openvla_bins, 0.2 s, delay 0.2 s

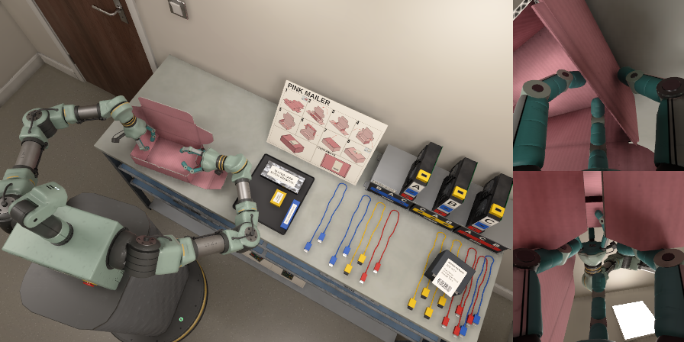R -282 -62 1558, -92 -18 35, -39 48 -79, 48, tips 0 -33 147, 28 16 147, -28 16 147. L -465 -120 1638, 18 48 86, -91 -24 33, 39, tips 0 33 147, 20 -13 147, -21 -13 147. Base. Camera 1492, 0 -41 -91

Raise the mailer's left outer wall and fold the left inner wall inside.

128 128 128 128 128 128 101 128 128 128 128 128 128 128 128 128 128 129 129 128 128 128 35 128 128 128 125 130 128 129 129 128 128 128 128
